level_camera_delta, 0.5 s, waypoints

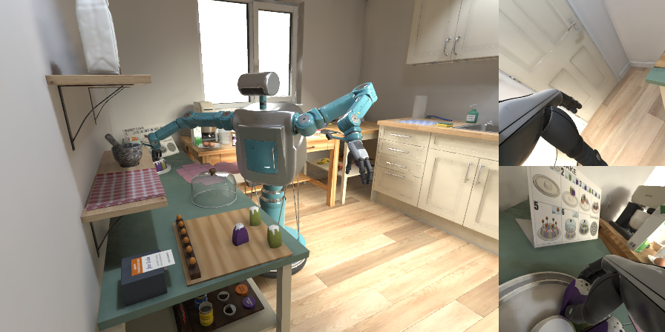R -693 497 1779, -24 97 5, 12 -2 99, 40, tips 15 18 124, 24 72 125, 6 72 125. L 412 345 944, 0 100 0, -21 0 98, 96, tips 15 12 123, 21 -106 124, 4 -106 125. Base. Camera 556, -1 30 95, 100 2 0

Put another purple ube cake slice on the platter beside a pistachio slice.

R500501500500500500509t500494500i500506500m500506500 L500500500 B500500500
